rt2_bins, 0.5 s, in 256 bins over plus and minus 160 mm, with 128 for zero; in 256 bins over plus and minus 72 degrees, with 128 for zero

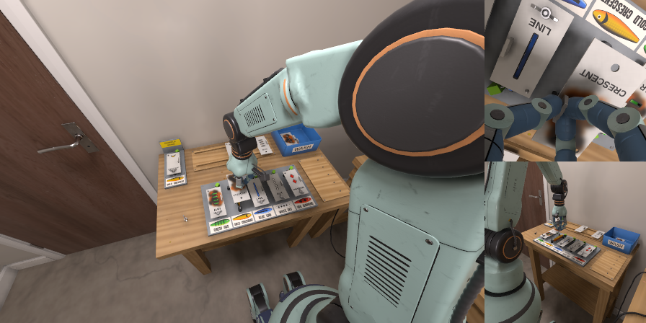R 385 93 94, 0 0 -100, 1 100 0, 1, tips 0 -11 146, 6 4 146, -6 4 145. Base. Head -16 50. Camera 48 189 621, 62 -18 -77, -28 -96 0

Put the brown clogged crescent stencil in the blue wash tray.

0 175 54 141 128 128 128 255 128 128 128 128 128 128 128 128 128 128 128 128 128 128
